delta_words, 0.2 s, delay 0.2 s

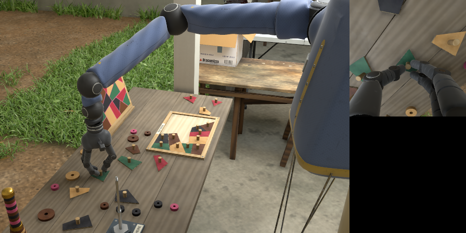R -294 931 1285, 0 100 1, -92 1 -38, 10, tips 0 -16 176, 15 15 178, -15 16 178. Base. Camera 966, 0 48 88, 100 0 0

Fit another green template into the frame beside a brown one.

R up 16 tipaway 0 close 2t500501499i500498499m500499500 B500500500
